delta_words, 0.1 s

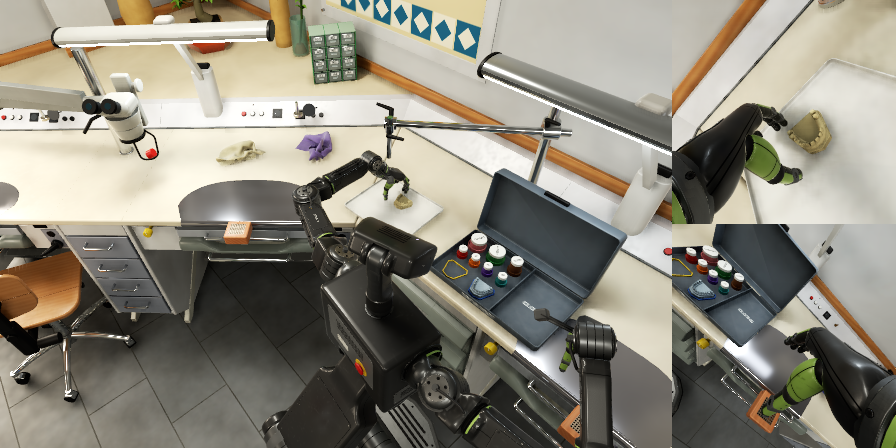R 494 988 528, 0 100 0, 63 0 78, 96, tips 15 -12 123, 21 106 124, 4 106 125, -13 107 122, -28 104 102. L 162 1203 1335, 0 100 0, -88 0 -48, 73, tips 15 -3 124, 24 -91 125, 6 -91 126, -10 -40 66, -21 -39 60. Base. Camera 1235, -4 71 70, 100 6 0

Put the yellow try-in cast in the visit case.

R right 0 L right 4 down 2 near 5 open 1t500500500i499500500m500501500r500500500l500500500 B500500500
